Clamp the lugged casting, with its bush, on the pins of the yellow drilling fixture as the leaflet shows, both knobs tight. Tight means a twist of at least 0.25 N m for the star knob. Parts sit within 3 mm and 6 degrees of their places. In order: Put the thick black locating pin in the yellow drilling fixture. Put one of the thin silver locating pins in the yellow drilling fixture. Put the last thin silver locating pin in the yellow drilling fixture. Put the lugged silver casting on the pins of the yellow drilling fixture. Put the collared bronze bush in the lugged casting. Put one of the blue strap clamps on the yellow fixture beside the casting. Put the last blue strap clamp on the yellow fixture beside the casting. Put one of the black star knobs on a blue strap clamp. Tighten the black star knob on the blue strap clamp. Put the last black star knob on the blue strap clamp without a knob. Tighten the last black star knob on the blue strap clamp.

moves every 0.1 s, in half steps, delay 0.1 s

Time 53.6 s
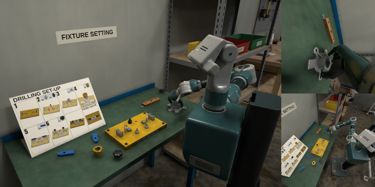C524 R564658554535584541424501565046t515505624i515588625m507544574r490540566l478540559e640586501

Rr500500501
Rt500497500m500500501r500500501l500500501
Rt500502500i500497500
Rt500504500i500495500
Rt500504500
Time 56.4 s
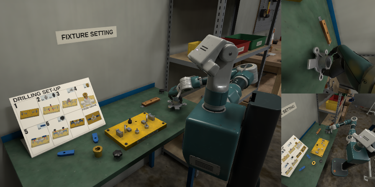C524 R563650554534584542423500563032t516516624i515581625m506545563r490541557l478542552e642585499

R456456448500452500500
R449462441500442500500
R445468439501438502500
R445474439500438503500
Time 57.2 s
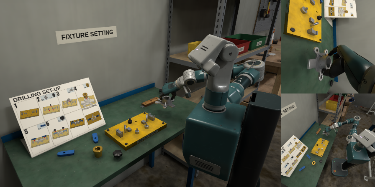C524 R542638532496584553400501491032t516516624i515581625m506545563r490542556l478542551e645578493

R442486441498436501500
R442486441498436501500
R442490441500438500500
R442490441500438500500
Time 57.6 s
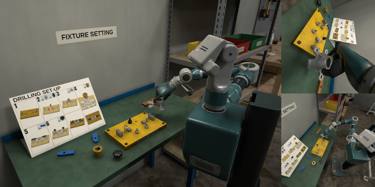C524 R529635521472585546414500448032t516516624i515581625m506545563r490542556l478542551e641585500

R442490441498438501500
R443492443498436501500t499518497r500501499
R441496444500436500500
R441498444500438500500
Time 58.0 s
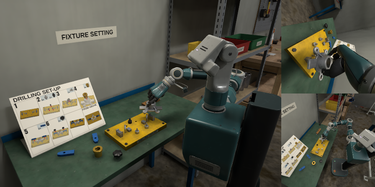C524 R516634509455585529446500416032t515516624i515581625m506545563r490542556l478542551e628597511

R441504444500438500500
R444508444501440502500
R449522448500446500500
R456530458500456500500e417536512
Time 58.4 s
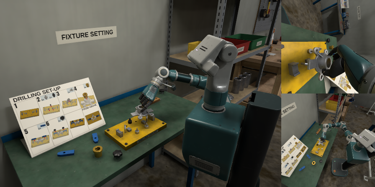C524 R503635497447585506488500401032t515516624i515581625m506545563r490543556l478542551e606611520

R474530475500472500500
R492524489
R502514496
hold
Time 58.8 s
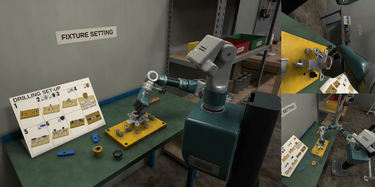C524 R497642491447585494510499401032t514516624i515581625m506545563r490543556l478542551e594617521

hold
R500496497500500500500
R500498497
R499502496502500499500
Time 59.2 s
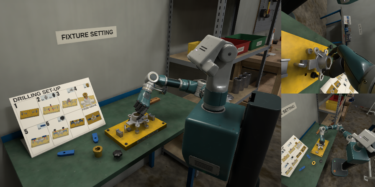C524 R497642491447585494510499401032t514516624i515581625m506545563r490543556l478542551e594617521

R496508495500502497500
R498512497500502497500
R499514498
R500516497
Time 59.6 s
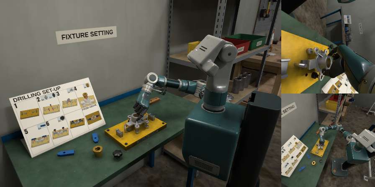C524 R497644491448586495509499400032t514516624i515581625m506545563r490543556l478542551e594618521

R502516496
R502516496
R500514497
R500508497
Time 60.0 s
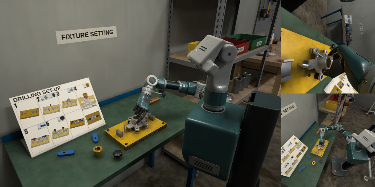C524 R497648491448586495509500400032t514516624i515581625m506545563r490543556l478542551e594619521

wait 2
R500500497t501514498i501486498
Rt500505500i500495500
Rt500499500i500501500
Rt500499500i500501500
Rt500498500i500502500
Rt500498500i500502500
Rt500493500i500505500m500499502r500499501l500499501
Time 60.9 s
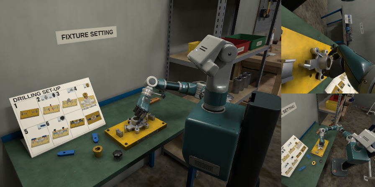C524 R497649491448586495509499400036t514513624i515583626m506545563r490543556l478542551e594620521

Rt501490500i500508500m500499506r500499502l500500503
Ri500505500m500498507r500498506l500499504
Rm500499507r500499504l501497504
Rm500500506r500497504l501498504
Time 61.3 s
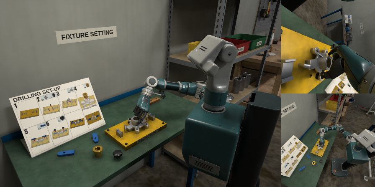C524 R497650491448586495509499400048t515504625i515590626m506543569r490541560l478541554e594620521

Rr500498503l501499504
R500496497r500499503
R500490497
R499480496m500500501r500501502l500500501
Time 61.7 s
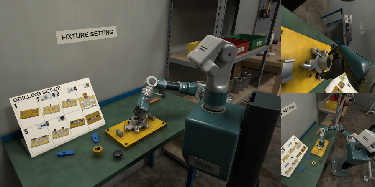C524 R497649491449586495509499400049t515503624i515590626m506543574r490539564l479539559e594620521

R494464489500502500500
R485452479500504500500t500502500i500498500r500501502
R464458454501510502500t500505500i500496500
R442476428501516502500i500496500
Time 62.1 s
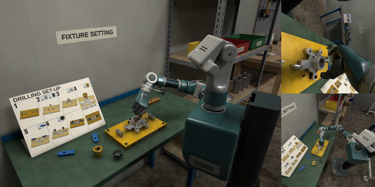C524 R494642488448585496507500400047t515504624i515589626m506543574r490540566l479539560e592618521

R428494412501522502500t500504500i500497500e430508499
R421506407501524502500t500504500i500496500m500500499r500500499
R422510404500522503500t500501500i500499500m499500500r499500500
R422512404500522503500t500504500i500496500m500500499
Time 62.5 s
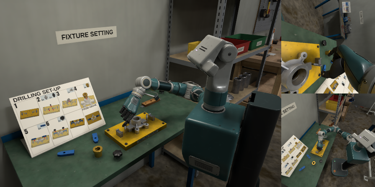C524 R479641471448585505492500400040t515509624i515584626m506543574r490540566l479539560e577620521

R422512404500524503500t500499500i500501500m500500501
R422514404501524502500t500499500
R425518409501522502500
R431524417500520503500r501500500
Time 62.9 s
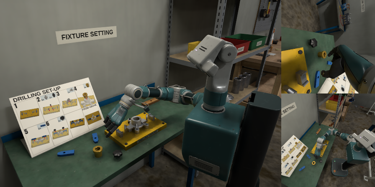C524 R462644452448585513475500403040t515509624i515584626m506543575r490540566l479539560e555623516

R447532435501516504500
R463538453502510503500
R481534474501506502500m500500499
R492526489
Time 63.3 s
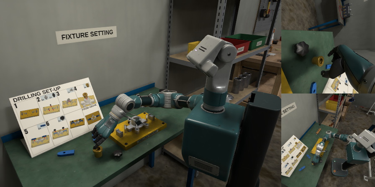C524 R451650440449584519466500406040t515509624i515585626m506543575r490540566l479539560e541627507

R499514496
hold
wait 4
R500500500
hold
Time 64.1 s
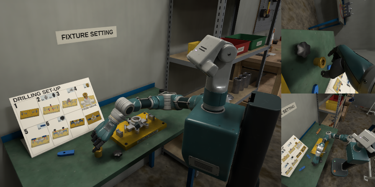C524 R451653440448584519466500406040t515509624i515585626m506543574r491540566l479539560e540629506

hold
R500500497
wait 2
R500504497
R500510497
R500518497500502500500
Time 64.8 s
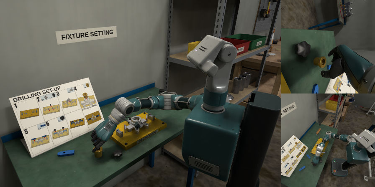C524 R451653440448584519466500406040t515509624i515585626m506543574r491540566l479539560e541629506

R500524497t500502500i500498500
R500522497i500497500
R500514497t500508500i500492500m500500498r500500498l500500498
R500506497t500501500i500499500m500500501r499500500l501500500
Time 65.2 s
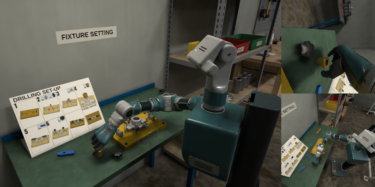C524 R451658440449584519465500406039t515510624i515583626m506543574r491540566l479539560e541632506

Rt500507499i500493499m500500499r500500499l500500499
Rt500498500i500503500m500500501r500500501l500500501
Rt500504500i500495500
Rt500504500i500500501
Ri500500499
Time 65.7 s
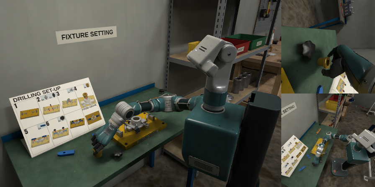C524 R451658440449584519465500406032t515514624i515579625m506543574r490540566l479539559e542632506

Rt500504500i500501500
Rt500504500
hold
Rt500502500i500497500
Rt501508499i501490499m500500498r500500498l500500499
R500496497t501514497i502484497m500500497r500500497l501500497
R500492497t501516496i502483497m500500497
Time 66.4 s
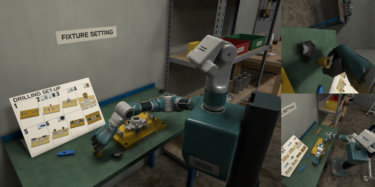C524 R451658440449584519465500406025t515520624i515577626m506543574r490540566l478539559e542632506

R500482497t501518496i502482497m500500497r500500497l501501497
R502472496i501483497m500500497r500500497l501501497
R502470496m500500497
R502476496m500500497r500500497l500500498
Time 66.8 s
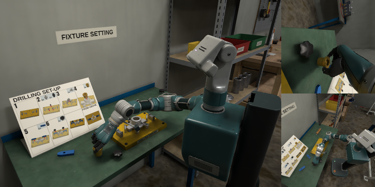C524 R451655440449584519465500406024t516521624i516576626m506543569r490540562l479540555e541631506

R500484497
Rm500500497r500501497l500500498
hold
hold
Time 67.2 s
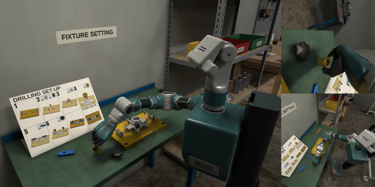C524 R451652440449584519465500406024t516521624i515576625m506543566r491540559l479540553e540629506

R502488499m500501498r499501499l500501499
R504478499
R512462509
R523450521m500501499r500501499l500501499e517468523
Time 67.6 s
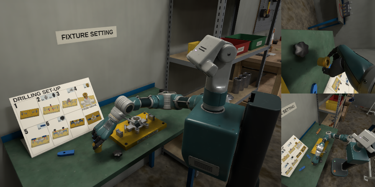C524 R451650440449584519465500406024t516521624i515576625m506544564r490541557l479541552e540628506

R540442540e538464534
R556444558e561468542
R567452575e583474545
R573460583500500500500e600478545
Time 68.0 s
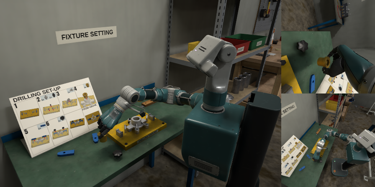C524 R459640448448583519465500406024t516521624i515576625m506545563r490542556l478542551e548621513

R577468585e612480541
R578474586501500502500
R580478588
R580484588
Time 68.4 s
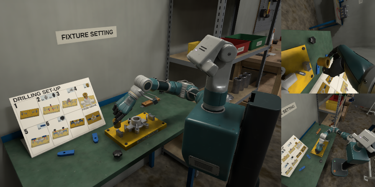C524 R475633466448583519465500406024t516521624i515576625m506545563r490542556l478542551e570617521

R577490585500500500500
R571496579
R557508564500500500500
R543518548
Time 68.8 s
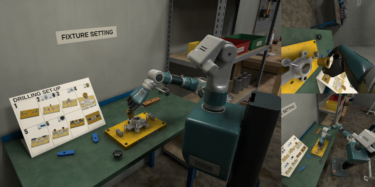C524 R489630482447582519465499406024t516521624i515576625m506545563r490542556l478542551e595613522

R523522525
R512518509
R503512498
hold
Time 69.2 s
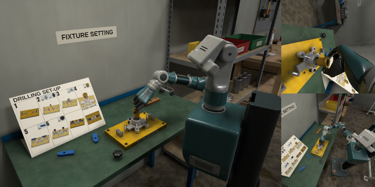C524 R497635491447583519465499406024t516521624i515576625m506545563r490542556l478542551e605612520

R500498497
hold
R500498497
R501504494
R500510493503500500500
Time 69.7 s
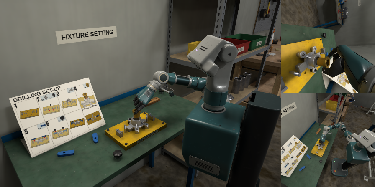C524 R497635491447583519465500406024t516521624i515576625m506545563r490542556l478542551e605612520

R500512493
R501514494
R500516497
R500518497
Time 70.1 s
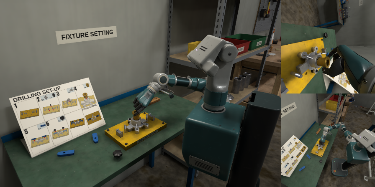C524 R497638490447582520465501406024t516521624i515576625m506545563r490542556l478542551e605612520

R500522497
R502524499
R502520499
R502514499t499517496r500501500
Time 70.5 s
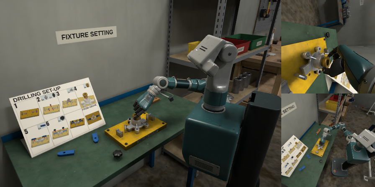C524 R497643490447583520465500406024t516521624i515576625m506545563r490542556l478542551e606613520

R502508496
hold
hold
R500498497
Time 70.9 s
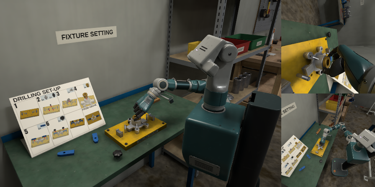C524 R497645491447582520465500406024t515521624i515576625m506545563r490543556l478542551e606614520

R500500497t501513498i502487498
Rt500504499i500495499
R500498497t500499500i500501500
Rt500499500i500501500
Rt500498500i500502500
Rt500498500i500502500
Rt500493500i500505500m500499502r500499501l500499501
Rt500490500i500507500m500499505r500500503
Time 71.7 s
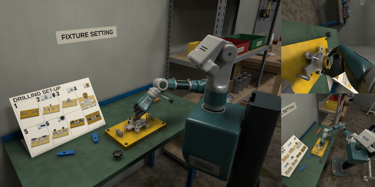C524 R497645491447582520465500406029t515518624i515580625m506545563r490543556l478542551e606614520

Ri500505500m500500506r500499504l500498505
Ri500502500m500500506l500499504
Rm500500506r500497504l501498504
Rm500499505r500498504l501499503
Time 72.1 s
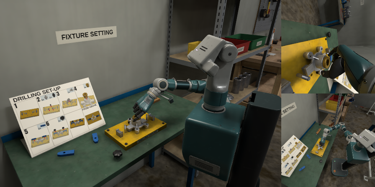C524 R497645491447582520465500406041t514509624i515585625m506544570r490542560l478540555e606614520

Rl501499503
Rr500500502
R500498497m500500501r500500502
R500490497l500501501e503492500
R498478497r500500502e497488502
